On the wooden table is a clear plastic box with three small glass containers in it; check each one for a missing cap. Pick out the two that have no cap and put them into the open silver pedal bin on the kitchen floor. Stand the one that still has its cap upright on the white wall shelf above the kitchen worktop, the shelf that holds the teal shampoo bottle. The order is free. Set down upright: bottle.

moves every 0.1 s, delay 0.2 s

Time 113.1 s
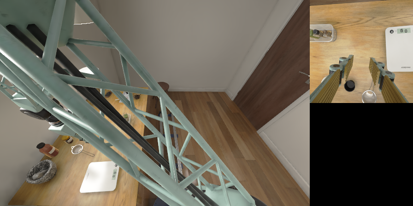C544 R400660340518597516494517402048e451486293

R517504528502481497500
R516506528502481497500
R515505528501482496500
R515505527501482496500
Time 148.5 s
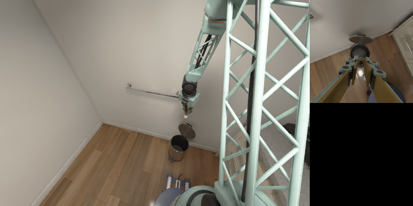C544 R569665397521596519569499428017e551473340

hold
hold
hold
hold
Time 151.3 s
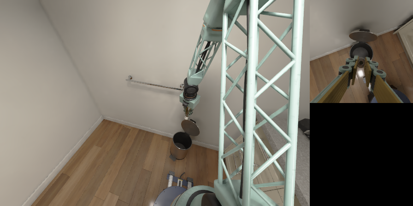C544 R574676400520596519568500427017e556482350

R521544515501502499500
R522546515
R522548515502501499500
R522549515502502499500
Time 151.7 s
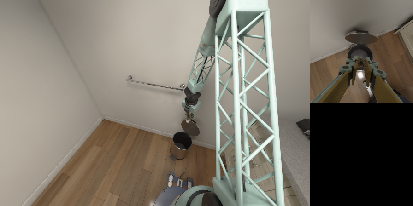C544 R583696405521596518566499425017e563499366

R520549514
R518551512502501499500
R513553509502502499500
R508555506
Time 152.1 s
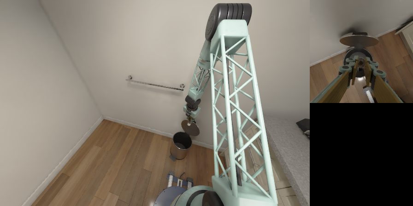C544 R592718411522596518565499424017e571520380

R505555504502501499500
R502556502502501500500
R500556501502502500500
R500556501
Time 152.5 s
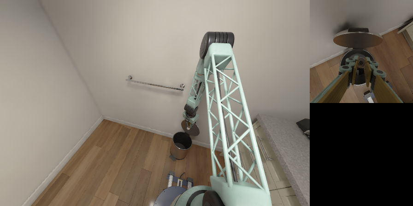C544 R595743412523596518563499422017e574544391

R500556500501501499500
R500556500501502499500
R500556501
R500556501502501500500
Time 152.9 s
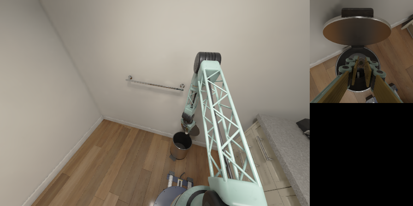C544 R595767412525595518560499420017e574569399

R501555501502501500500
R501555501502501500500
R502556502501501500500
R503556502
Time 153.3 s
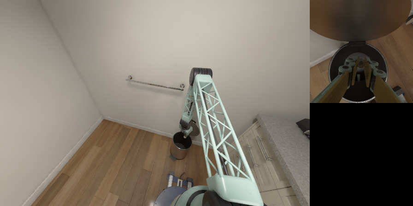C544 R595792413525595517558499419017e574593402

R503556503
R504556503502500500500
R505555504
R505555504
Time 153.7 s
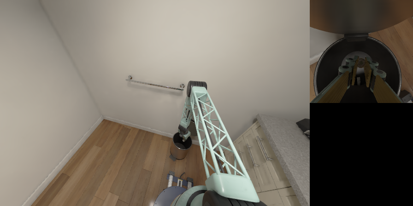C544 R596817414526595517558499418017e575618402

R505555504
R506555504
R506554505
R506555504
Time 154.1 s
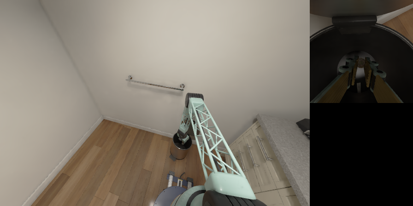C544 R599841415526595517557499418017e576643397

R505551504
R504544503
R503535503
R502527503
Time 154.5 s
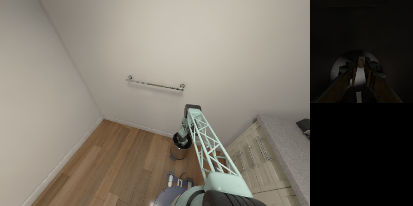C544 R601863416526595517558499418017e577665390

R501518503
R500508502
hold
hold
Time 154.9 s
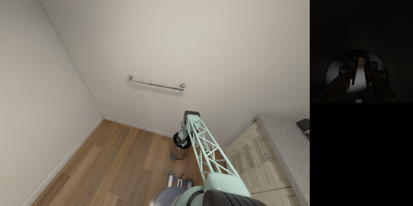C544 R601872417526595518558500418017e577675385

hold
R500501500
R500503500
R500505500
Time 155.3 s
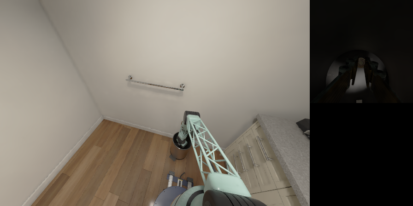C544 R601872417526595518558500419017e577675385

R500506500
R500506500
R500505501
R500505501
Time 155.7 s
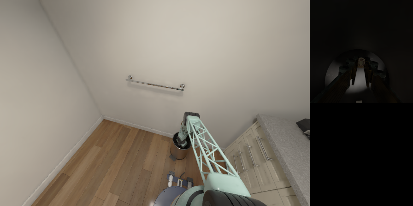C544 R601874417526595518558500418017e576677384

R500505500
R500505500
R500500500
hold
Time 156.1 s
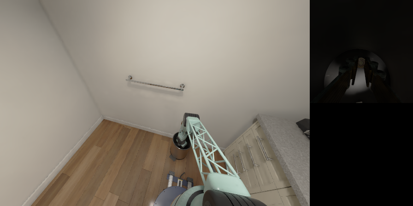C544 R601875417526595518558500418017e576679383

hold
hold
hold
hold
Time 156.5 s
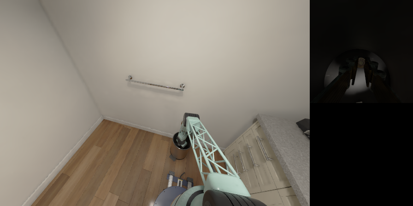C544 R601875417526595518558500419017e576678383

R501500500500500500522
hold
R500500500
hold
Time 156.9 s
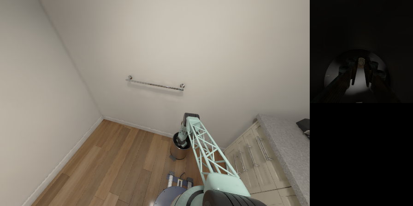C544 R601875417526595518558500418019e577679383

hold
hold
R500499500
R500492500
R499481500
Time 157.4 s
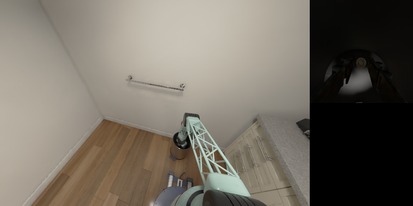C544 R601875417526595518558500418040e576678383

R498466499
R498454497
R497446497
R496445496
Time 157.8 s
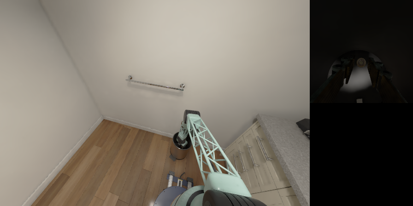C544 R601865417526595520558501419040e577664390

R496444495
R496445495
R495445495
R495445496
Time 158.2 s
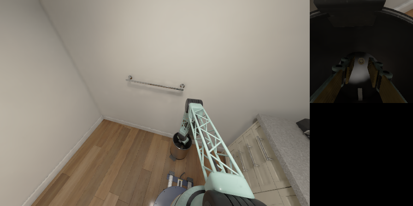C544 R599840415525595520558502419040e577639398

R495444496
R496444496
R497445496
R498445497
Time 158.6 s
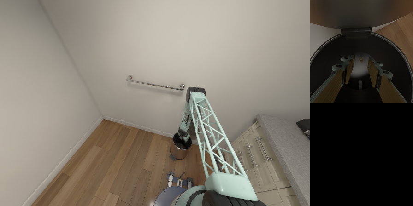C544 R596816414525595520558502419040e575615402

R498444498498500499500
R499444499498499500500
R500445499498499500500
R501444499498499500500
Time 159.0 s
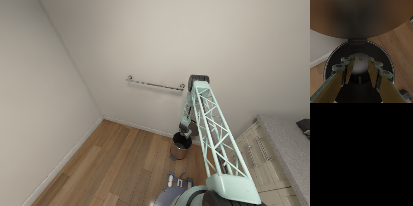C544 R595792413525595520559501419040e575591402

R500444500498499500500
R501444500499499500500
R500444499499499499500
R500444499498499499500
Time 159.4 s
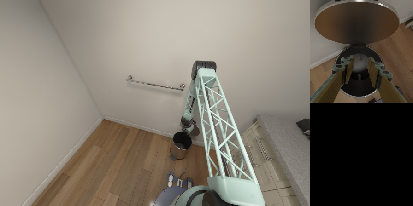C544 R595768413524595520561501421040e575566398

R498445498498499500500
R496445497499499500522
R493445496499499500500
R492445495498499500500
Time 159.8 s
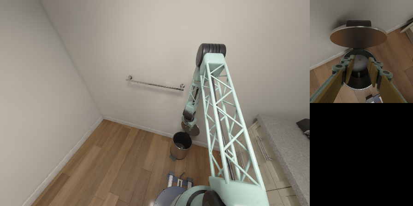C544 R594743412524595520563501422040e573542391

R490446493498499500500
R487446492499498500500
R485447490
R485448489499499500500
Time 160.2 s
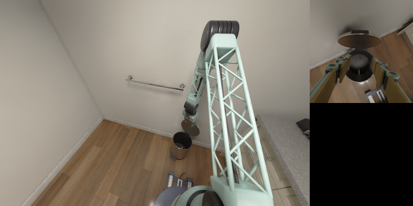C544 R590719410523595521564501423062e568519380

R484449490
R483448490498499500500
R483449489498498500500
R483451490
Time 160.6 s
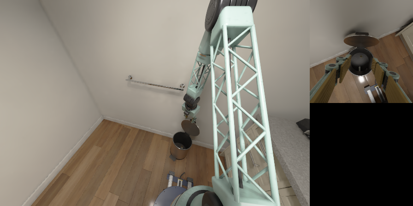C544 R583696405523595521566501425062e561497365

R485454490499499500500
R486458491
R486460491499499501500
R486460491
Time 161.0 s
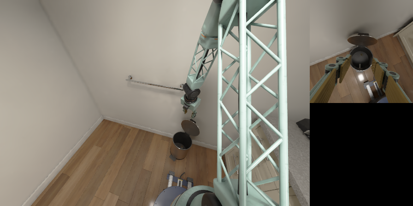C544 R576675401523595522568500426062e555480348

R487461492499499500500
R489470494
R492480495499499501500
R497490498
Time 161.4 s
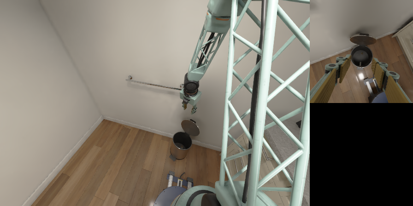C544 R571658398522595522569500428062e551468332

hold
hold
hold
R499500500
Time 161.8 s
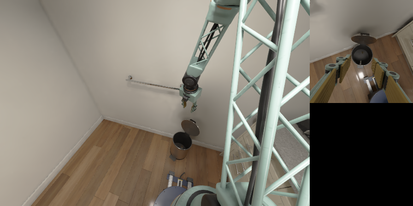C544 R569654397522595521569500428062e551466330

B499501497
B497501493
B495501488
B493502482
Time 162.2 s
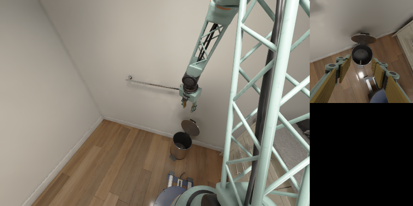C544 R569654397522595521569500428062e552466329

B491503476
B488504472
B486504467
B483504462
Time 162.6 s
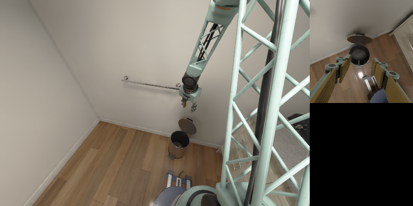C544 R569654397521595521569500428062e552466329

B479504457
B476504453
B472504449
R500499500500500499500 B469503445
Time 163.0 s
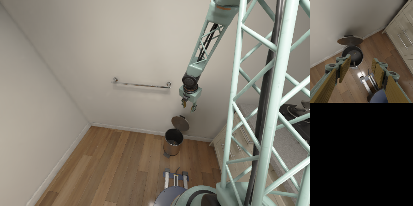C544 R569654397521595521569500428062e553466328

B465502440
R500499500 B461501436
B457499433
B453496430
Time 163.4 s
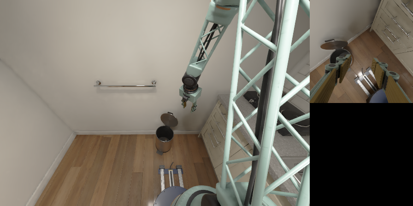C544 R569654397521595521569500428062e554466327

B449493427
B445490424
R500499500 B443486422
B441482421
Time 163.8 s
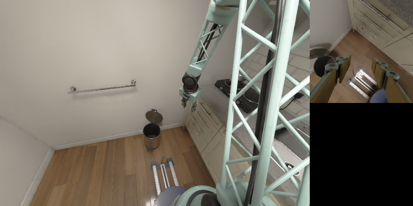C544 R569654397521596521569500428062e555466327

B439477418
B438472416
B438468414
B440463414
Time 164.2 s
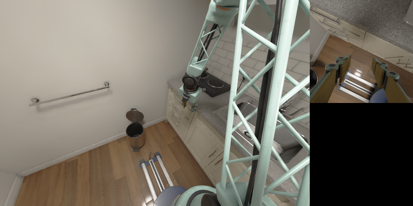C544 R569654397521596521569500428062e557466327

B442458414
B443455414
B446451414
B451448415
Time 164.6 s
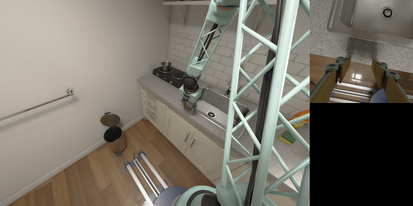C544 R569654397521596521569500428062e557466327

B455446414
B459444415
B464443417
B469443419
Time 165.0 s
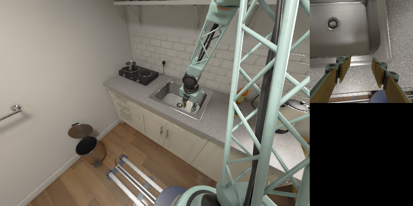C544 R569654397521596521569501428062e558466328

B474445421
B479447423
B484449425
B487452428
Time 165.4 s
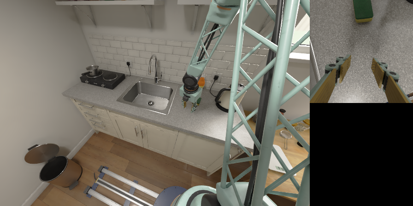C544 R569654397521596521569501428062e557466329

B490455432
B494458435
B497462438
B498466441
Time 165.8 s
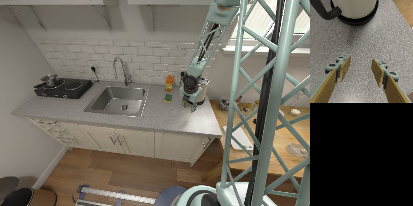C544 R569654397521596521569501428062e556466330

B500470446
B501473451
B502476455
B503480459
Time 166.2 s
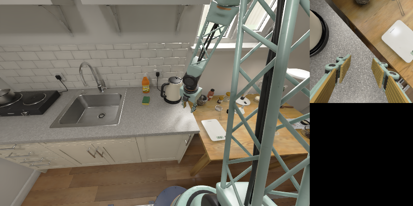C544 R569654397521596521569501428062e555466330

B502483464
B502486469
B503489474
B502491479
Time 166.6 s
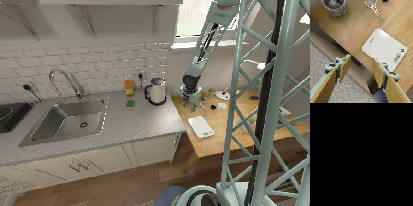C544 R569654397521596521569501428062e553466330

B501493484
B501496490
B501498495
hold
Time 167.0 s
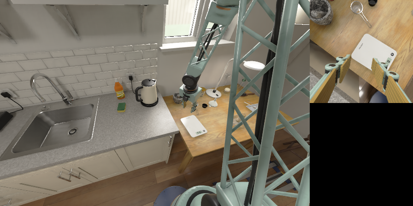C544 R569654397521595521569500428062e552466330

hold
hold
hold
R501500500
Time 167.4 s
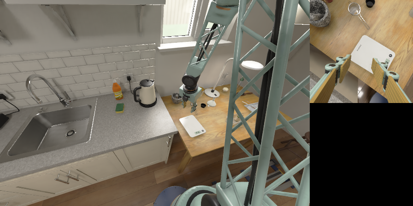C544 R569654397522595521569500428062e551466330

R508500501500501500500
R519501502500502500500
R534502503500503500500
R546502504500504500500
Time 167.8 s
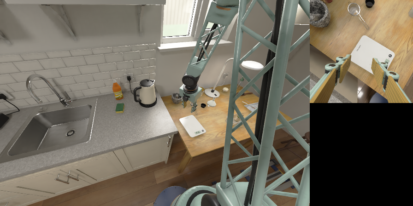C544 R572654397522595521569500427062e554466330

R553501505500505500500
R555501505501506499500
R555501505501506498500
R555501506501506498500
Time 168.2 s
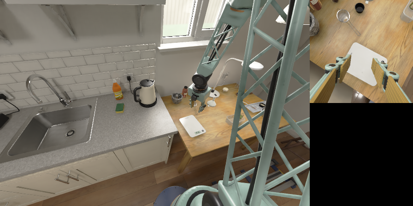C544 R592655399522596519564500423062e567468332

R556500506500505498500
R556500506500505498500
R556500506500506498500
R556500506501506498500
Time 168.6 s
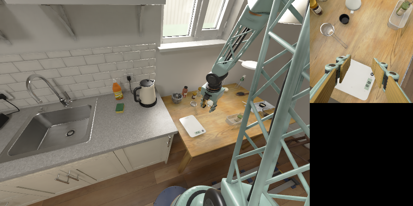C544 R616656401524596517558500418062e581472333

R556500506501506498500
R556500506501506498500
R556501506500505498500
R556501505500505497500
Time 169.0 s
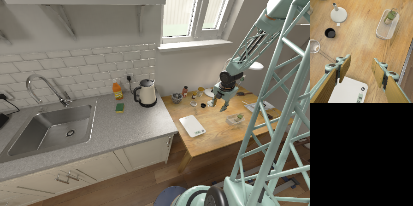C544 R640657403525595515550501413062e595476334

R556504506501506497500
R555506506501506497500
R555510506501506498500
R555513506501505498500
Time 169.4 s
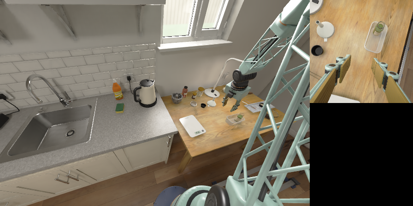C544 R664659405527595513543500410062e608482336

R555516505501505497500
R553519505501506497500
R550520505501506497500
R547520505501505497500
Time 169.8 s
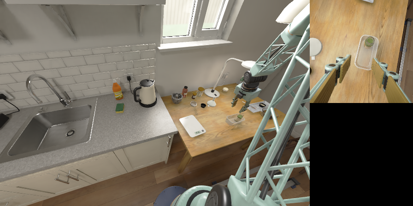C544 R687665406528595511535500406062e622493339

R536515504501503498500
R524509503501502498500
R511503502
hold
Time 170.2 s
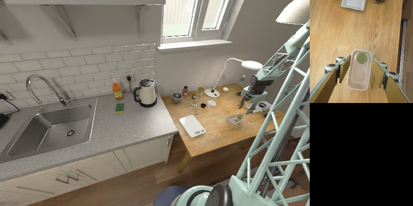C544 R704673408529595509529500404062e632502341

R500500501500500498500
hold
hold
R500505500
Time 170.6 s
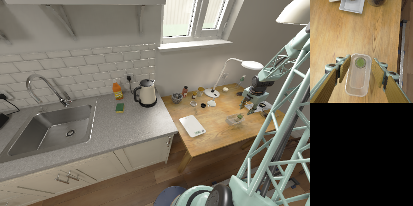C544 R706673408531595509529500404062e632503342

R499511500
R500519500
R500522500
R500523501
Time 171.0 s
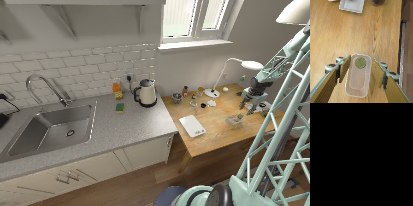C544 R706677408531595509529500404062e634506343

R500520500500500499500
R500515500
R499512500
R500507500
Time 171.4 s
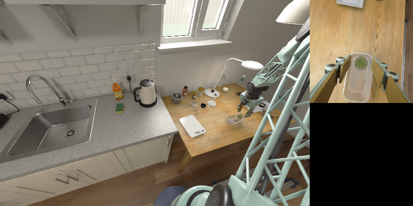C544 R706686408532594509529499404062e636511347

hold
hold
R500500500500500500460
R500500500500500500460
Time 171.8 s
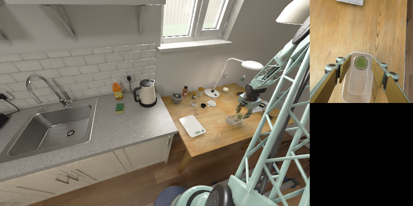C544 R706688408532594509529499404062e636512347

R500500500500500500460
R500500500500500500460
R500500500500500500461
hold
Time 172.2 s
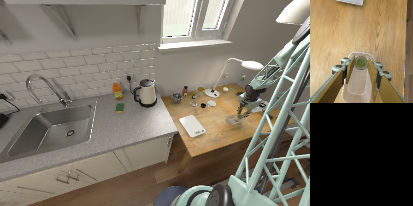C544 R706688408532594509529499404036e636512347

hold
R500501500
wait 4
R500493500
R500484500
